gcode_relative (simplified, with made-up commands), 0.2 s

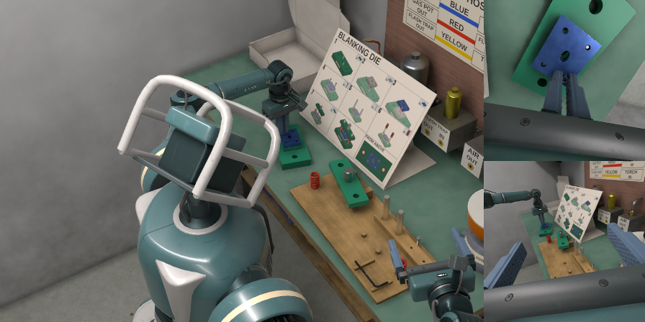R 414 -166 336, 32 95 -7, 94 -31 11, 110. L 454 569 65, 0 0 -100, -99 -14 1, 8. Base. Camera -130 -765 1275, 23 70 -67, 92 -39 -9

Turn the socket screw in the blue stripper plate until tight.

T2 G91 G1 X0.0 Y0.0 Z0.0 A0.0 B0.0 C-5.7 S0.0
